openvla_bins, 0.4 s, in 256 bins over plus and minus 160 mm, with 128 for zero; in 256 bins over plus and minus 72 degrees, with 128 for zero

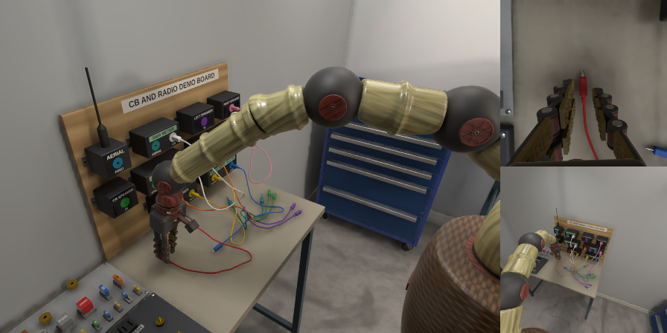R -239 244 939, -17 79 59, 49 -45 74, 23. Camera 743, 1 -86 -52

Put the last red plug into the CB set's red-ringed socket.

128 130 130 128 128 128 44
